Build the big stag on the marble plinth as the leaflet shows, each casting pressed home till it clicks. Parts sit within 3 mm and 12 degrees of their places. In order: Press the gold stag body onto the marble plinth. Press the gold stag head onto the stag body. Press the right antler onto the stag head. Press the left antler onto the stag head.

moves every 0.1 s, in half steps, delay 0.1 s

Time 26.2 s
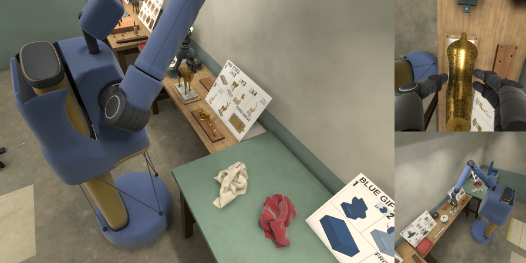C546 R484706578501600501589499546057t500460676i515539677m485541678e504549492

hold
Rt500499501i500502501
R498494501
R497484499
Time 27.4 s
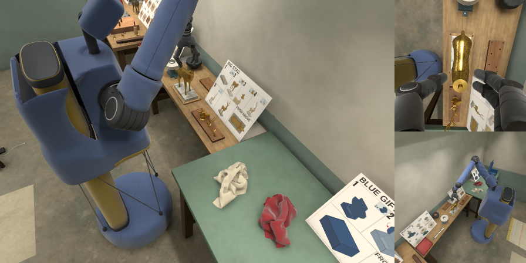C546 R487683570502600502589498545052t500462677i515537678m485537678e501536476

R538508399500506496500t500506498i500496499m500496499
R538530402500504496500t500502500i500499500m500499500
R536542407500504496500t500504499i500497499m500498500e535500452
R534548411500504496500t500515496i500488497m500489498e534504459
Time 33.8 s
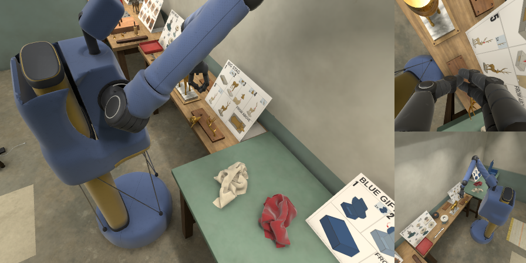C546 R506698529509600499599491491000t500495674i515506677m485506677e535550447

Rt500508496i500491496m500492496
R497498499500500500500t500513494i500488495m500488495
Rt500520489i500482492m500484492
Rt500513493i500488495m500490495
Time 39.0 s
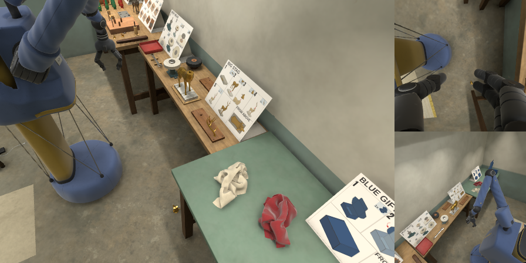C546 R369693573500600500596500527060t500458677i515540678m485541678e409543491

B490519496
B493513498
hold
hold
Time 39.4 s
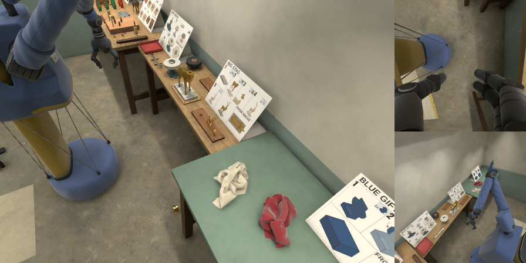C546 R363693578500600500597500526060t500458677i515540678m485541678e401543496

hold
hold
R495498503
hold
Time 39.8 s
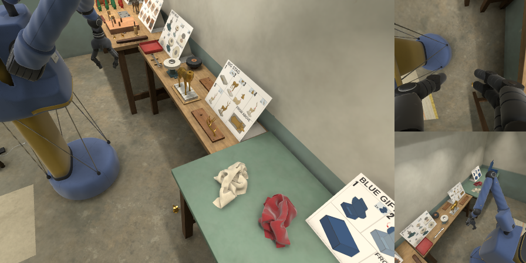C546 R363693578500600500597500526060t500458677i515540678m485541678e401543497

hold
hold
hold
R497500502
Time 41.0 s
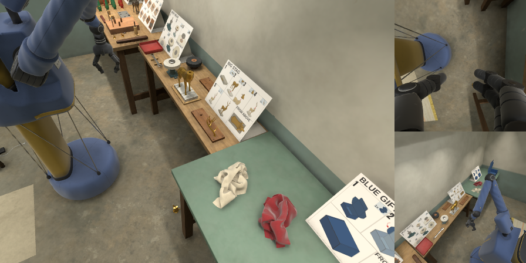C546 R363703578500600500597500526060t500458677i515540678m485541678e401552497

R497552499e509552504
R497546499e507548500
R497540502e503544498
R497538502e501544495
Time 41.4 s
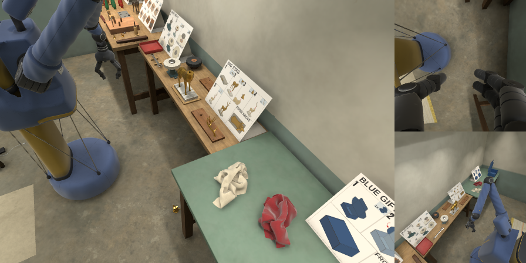C546 R363714578500600500597500526060t500458677i515540678m485541678e402562498

R497542502e504548495
R498542501e504548495
R498540501e503546494
R497540499e501544495
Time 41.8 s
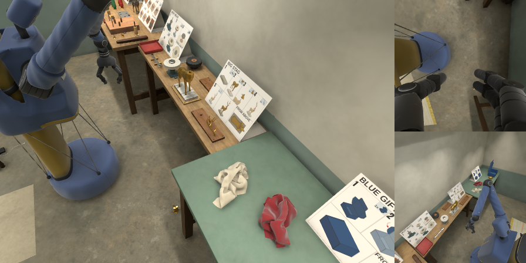C546 R363723578500600500597500526060t500458677i515540678m485541678e402571498

R497542499e503546498
R498540501e503546498
R497540502e502546496
R497542502e502548496
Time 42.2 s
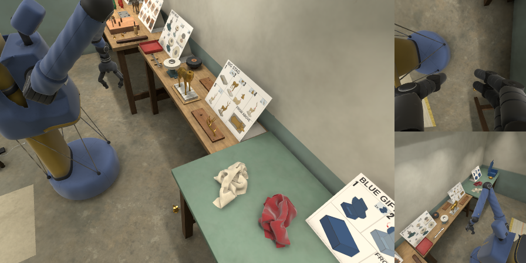C546 R363732578500600500597500526060t500458677i515540678m485541678e402580498

R498544501e505548497
R498538501e502544496
R498536501e501542495
R498540501e503546498
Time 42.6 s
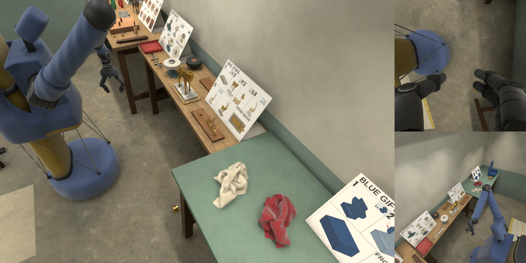C546 R363741578500600500597500526060t500458677i515540678m485541678e402589498

R498542501e506546499
R498538501e502542496
R497536502e501542495
R496540500e502546496
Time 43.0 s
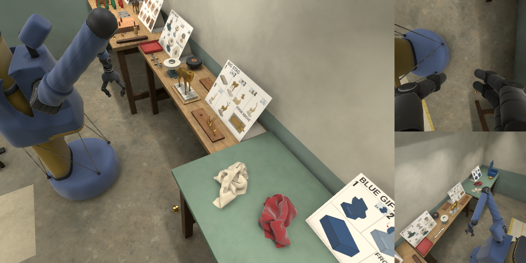C546 R363750578500600500597500526060t500458677i515540678m485541678e402598498

R498540501e502546496
R498542501e502546496
R498542501e503548498
R498540501e502546496
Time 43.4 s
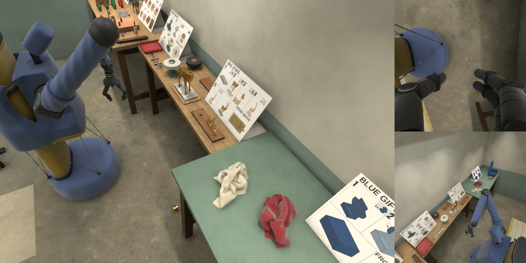C546 R363759578500600500597500526060t500458677i515540678m485541678e402607498

R498540501e502544496
R498540501e502544496
R498542501e503546498
R498540501e502546496
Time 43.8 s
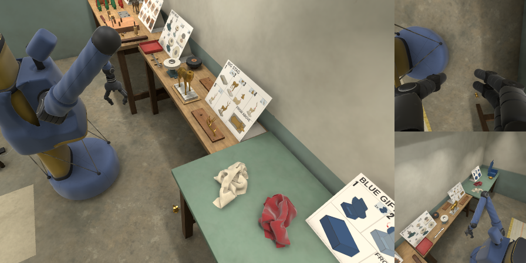C546 R363768578500600500597500526060t500458677i515540678m485541678e402616498

R497540499e502546496
R497540499e502546496
R498540501e502546496
R498542501e503546498
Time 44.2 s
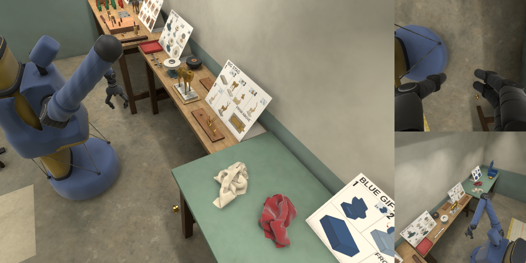C546 R363777578500600500597500526060t500458677i515540678m485541678e402625498

R498542501e503546498
R498542501e503546498
R498538501e502544496
R498534501e499540494
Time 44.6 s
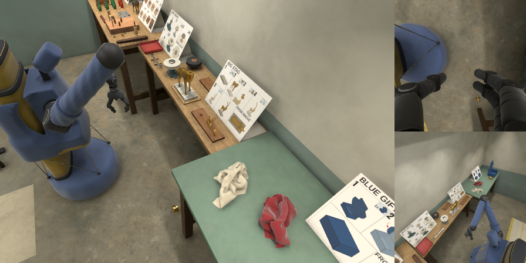C546 R363786578500600500597500526060t500458677i515540678m485541678e402634498

R498528501e496536489
R498522501e497530490
R498514501e501520495
R498506501e503512498
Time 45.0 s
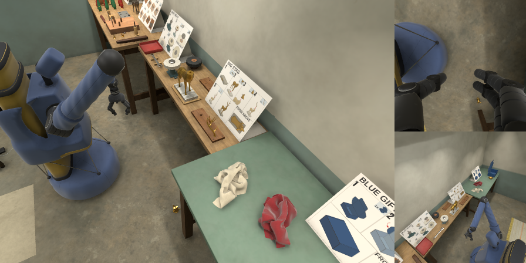C546 R363792578500600500597500526060t500458677i515540678m485541678e401642497

R498502501
hold
hold
R508510498500506500500t500498500i500502500m500502500
R521522492500514500500
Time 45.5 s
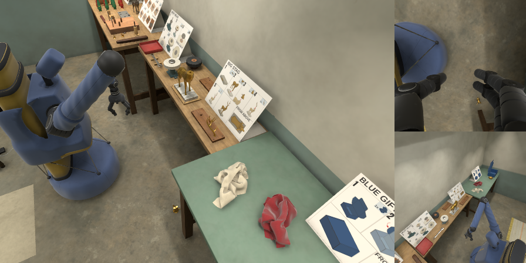C546 R363792578500600500597500526060t500458677i515540678m485541678e401643497

R539538480500526500500
R552552465500536500500e541542471
R561564450499542498500e545550462
R564566439501546497500e546556448
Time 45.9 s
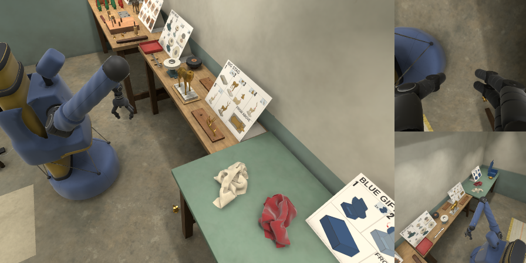C546 R370800574499600500600501509063t500456677i515542678m485542678e408649493

R563566433501546497500e543560435
R562564432501546497500e553582420
R561564430499546498500e558602408
R562562427499546498500
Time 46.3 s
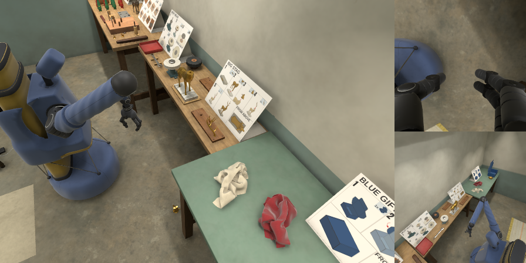C546 R384815560500600500597500476064t500456677i515542678m485542678e418663480

R560562428498546497500
R559562426498546497500
R559562426499546498500e507562413
R561560425501546497500e498560413
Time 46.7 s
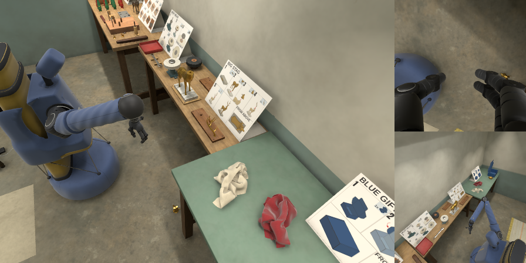C546 R397829545499600500583500445064t500456677i515542678m485542678e424680460

R558560425498546497500e498560413
R558560425498546497500e495562415
R558558425499546498500e488558419
R558558425499544498500e484562417
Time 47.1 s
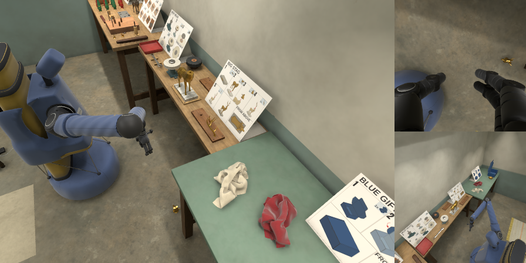C546 R410842529499600500560500420064t500456677i515542678m485542678e423693442

R557558427499544498500e481590404
R555558428498544497500e477618393
R554556427498542497500e467628392
R554556427499542498500e460620403
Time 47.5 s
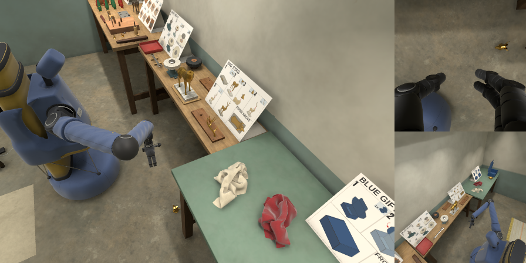C546 R423855513499600500531500405064t500456677i515542678m485542678e419711422

R556558426499544498500e460592424
R558558425498544497500e466560446
R561558425500544496500e470542460
R560558424501546497500e472536463
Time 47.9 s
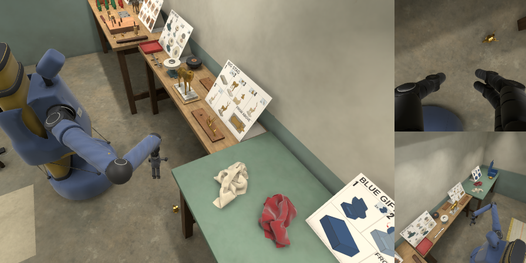C546 R435868497499600500499500400064t500456677i515542678m485542678e411730405

R558558425499546498500e477534469
R558556425499544498500e481532476
R558562425499544498500e487532482
R556562426500544496500e490530490
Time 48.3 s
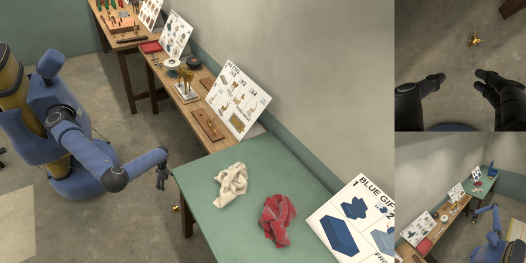C546 R447881481499600500466500406064t500456677i515542678m485542678e406737399

R548564440500536496500
R536568454499528498500
R526564469499518498500
R517566481500512496500
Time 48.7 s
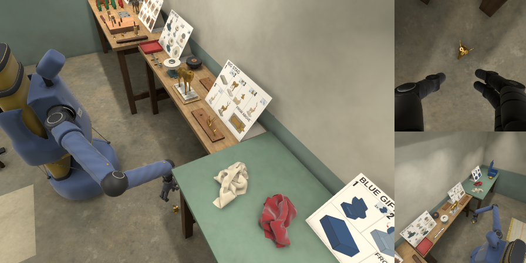C546 R458896467499600500442499418064t500456677i515542678m485542678e406743398

R508556491501506497500e494568497
R502538496e488564491
R499524498e488546491
hold
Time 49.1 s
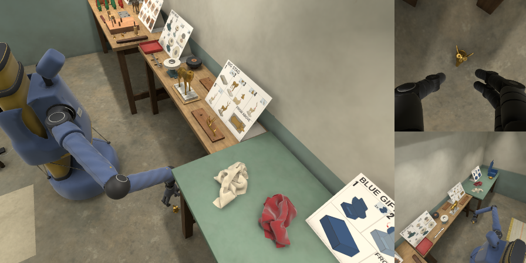C546 R460907464499600500438500422064t500456677i515542678m485542678e406753399

hold
R500496500499500498500
R500498500
Rt500503500i500498500m500497500
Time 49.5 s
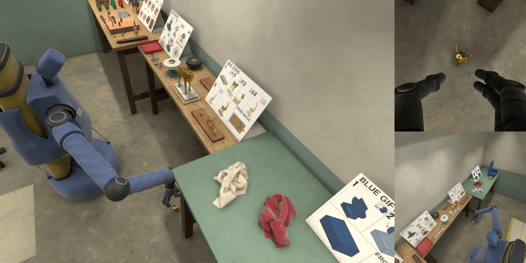C546 R460909464500600500438500422064t500456677i515542678m485542678e405755398

R500498500500510500500t500511500i500489500m500489500
R502498496500524500500t500512500i500488500m500488500
R508502493503548501500t500512500i500488500m500487500
R511504491504570502500t500506498i500496499m500495498
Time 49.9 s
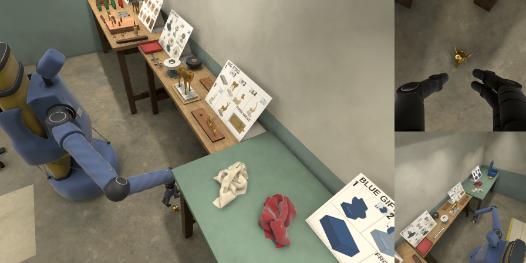C546 R460909464500600500431500427047t500465677i515534678m485534679e405756398

R512508488502584503500t500502500i500499500m500498500
R514508487502592503500t500505499i500496500m500495499e497516499
R513508486503596505500t500516495i500488497m500487497e497516499
R514508485503596505500t500500501i500500501m500499500e497516499
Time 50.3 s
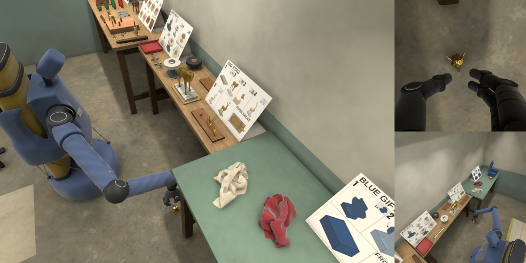C546 R463912462498600503403499477035t500471676i515529678m485528678e404759398

R515508486501596506500t500496502i500502501e495522499
R515508486500596507500e496526500
R514508487501592509500e499520503
R512508488501584509500
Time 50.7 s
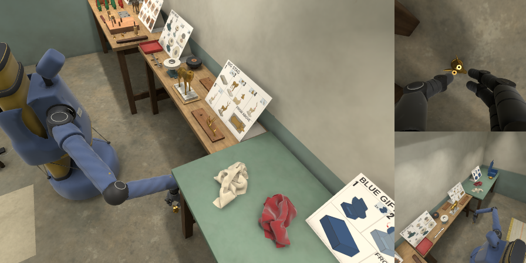C546 R466914459496600507412493546030t500473676i515526678m485526678e403762397

R510506490500566507500
R506502494499544503500
R502498496498522501500
R502496499500508500500
